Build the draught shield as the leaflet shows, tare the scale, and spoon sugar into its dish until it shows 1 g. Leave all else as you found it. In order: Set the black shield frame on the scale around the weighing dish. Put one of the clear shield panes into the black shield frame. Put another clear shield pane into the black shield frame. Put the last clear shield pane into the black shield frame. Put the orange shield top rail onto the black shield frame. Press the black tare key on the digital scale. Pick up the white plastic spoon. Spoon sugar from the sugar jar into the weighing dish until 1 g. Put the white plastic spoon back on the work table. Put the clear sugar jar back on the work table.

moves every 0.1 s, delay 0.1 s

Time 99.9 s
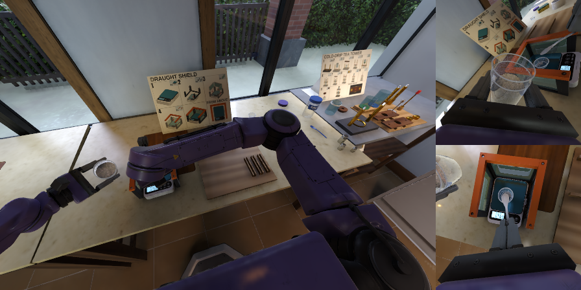C549 R444618314472590534578500563006e539568322 L400616323545530584556564448065e368574197 E484549

hold
hold
hold
R500499499
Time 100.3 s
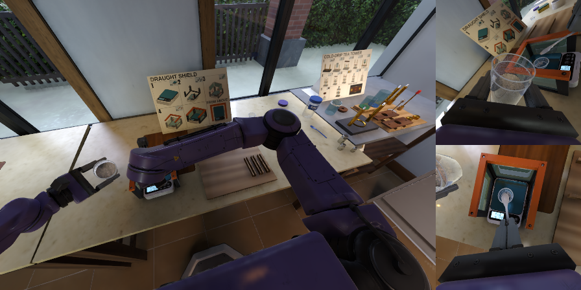C549 R444618313472590534577500563006e539567322 L400616323545530584556564448065e368574197 E484549

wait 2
R500500500
R501499500
R505491497501499501500
R509481493502497502500
R508468486504493504500
R502460479505490505500
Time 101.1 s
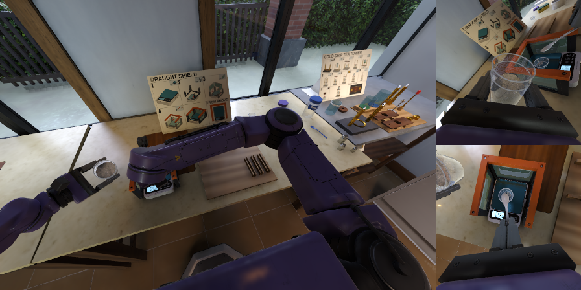C549 R445616313471589535577500564006e540566322 L400616323545530584556564448065e368574197 E484549

R484462471506488506500
R466470465506487506500
R455480466505487505500
R453485472503489504500
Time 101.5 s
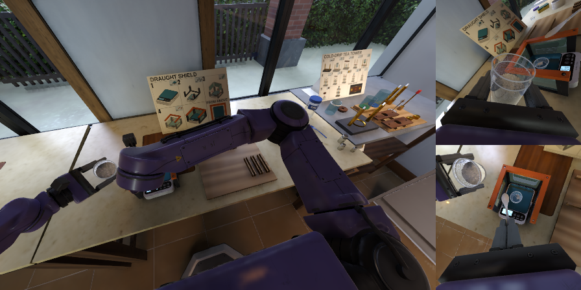C549 R441603304461585536568500574006e538560320 L400616323545530584556564448065e367574197 E484549

R457492489501493502500
R463497504499497499500
R469503514498502496500
R473506517498507494500
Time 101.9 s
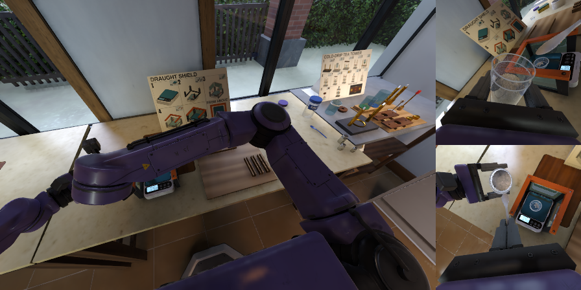C549 R426599298456583534560500580006e526559316 L400616323545530584556564448065e368574197 E484549

R475509517499511494500
R477509516500512494500
R481509514500509495500
R484507513500506497500
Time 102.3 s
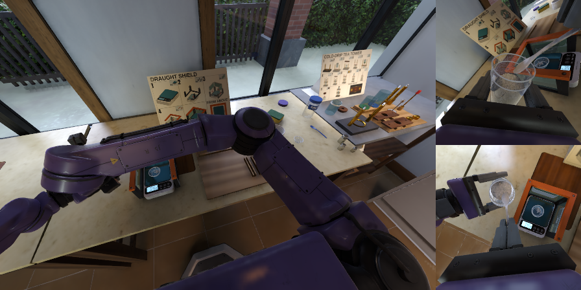C549 R417602304466587536568496573006e516559310 L400616323545530584556564448065e368574197 E484549

R486507512
R487506511
R487506511
R488505509
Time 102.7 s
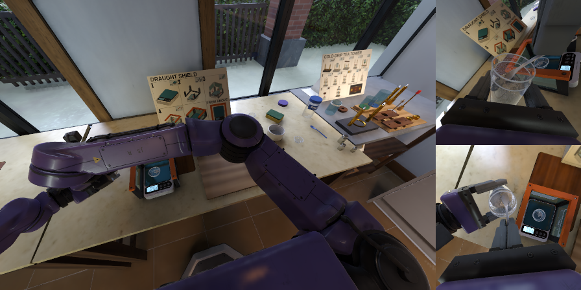C549 R411605308470588537571494570006e510560305 L400616323545530584556564448065e368574197 E484549

R492504507
R497501503
R503496499501500501500
R507492496
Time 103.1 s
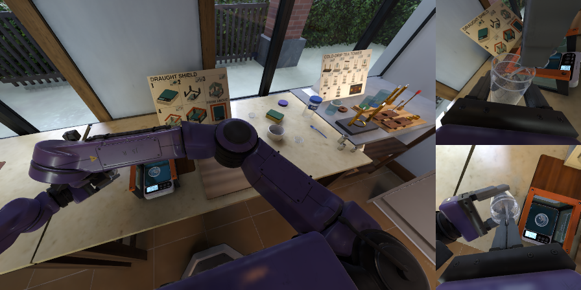C549 R408606310470588537571494570006e507561304 L400616323545530584556564448065e368574197 E484549

R509489493501500501500
R510489492501499501500
R512490491502497501500
R514493490504494502500
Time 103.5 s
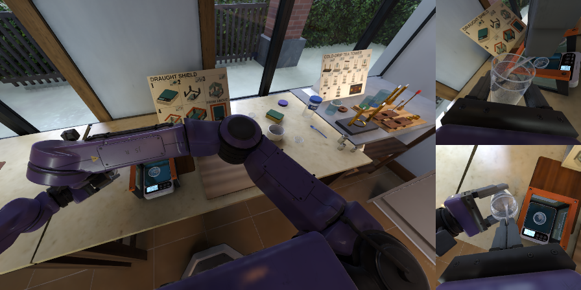C549 R410603308469587539571495570006e510559305 L400616323545530584556564448065e368574197 E484549

R517496489505490503500
R518498488506488503500
R517499489506489503500
R514499490505490502500e516503511
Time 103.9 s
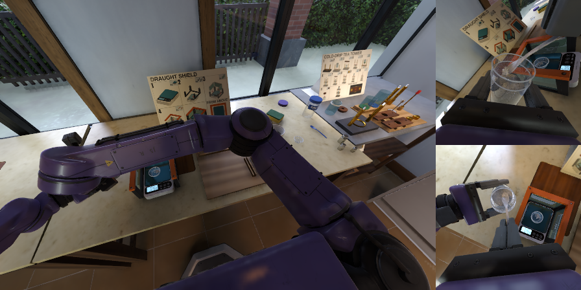C549 R416601305462584540564493576006e516558310 L400616323545530584556564448065e368574197 E484549

R509500493
R504500497502497501500
R501500499501499500500
hold
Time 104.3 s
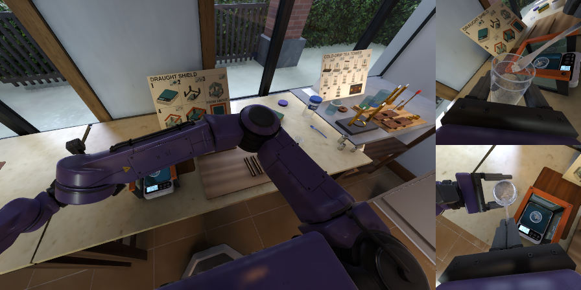C549 R419601302457581540557490581006e520559313 L400616323545530584556564448065e368574197 E484549

hold
hold
hold
hold
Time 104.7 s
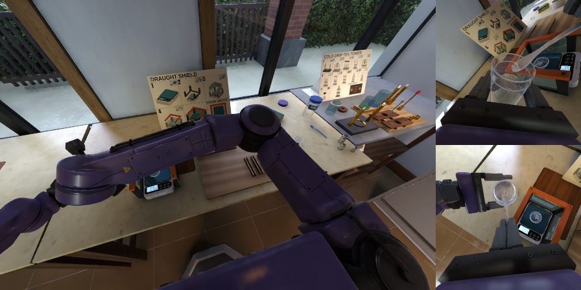C549 R419601302457581540557490582006e520559313 L400616323545530584556564448065e368574197 E484549

hold
hold
hold
R499498501497501498500
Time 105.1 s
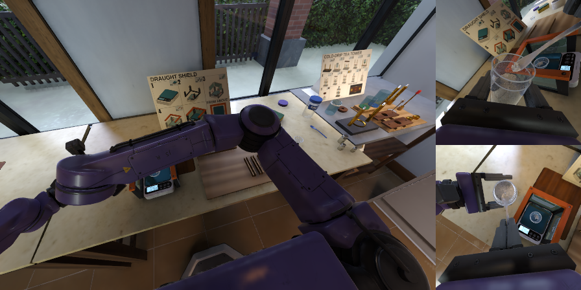C549 R419601302457581540557490582006e520559313 L400616323545530584556564448065e368574197 E484549

R497495503493501495500
R495492505489502491500
R493489506485502488500
R492487506484502488500
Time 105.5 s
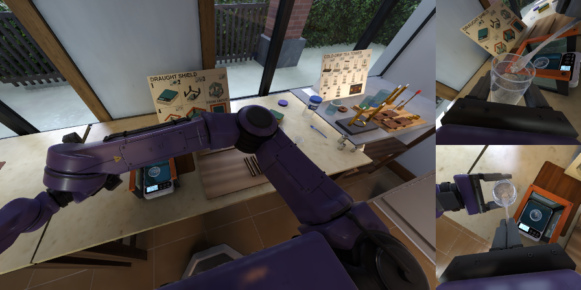C549 R418599303463587534558493581006e518558311 L400616323545530584556564448065e368574197 E484549

R492487505484502488500
R494490504488501491500
R496492503491501493500
hold
